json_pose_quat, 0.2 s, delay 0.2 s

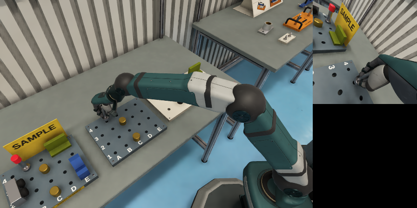R 700 -285 69, 2 -1 -100, 91 -42 2, 7, tips 16 35 124, 23 58 126, 6 56 126. Base. Camera 504 227 733, -2 -65 -76, -100 3 1
{"arm": {"position": [0.700, -0.285, 0.069], "rotation": [0.010, 0.844, 0.537, 0.005], "gripper": 0.007, "thumb": [0.016, 0.035, 0.124], "index": [0.023, 0.058, 0.126], "middle": [0.006, 0.056, 0.126]}, "base": [0.000, 0.000, 0.000]}

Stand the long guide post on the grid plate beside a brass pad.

{"arm": {"position": [0.699, -0.285, 0.061], "rotation": [0.009, 0.841, 0.540, 0.001], "gripper": 0.000, "thumb": [0.016, 0.052, 0.118], "index": [0.022, 0.048, 0.122], "middle": [0.006, 0.047, 0.122]}}
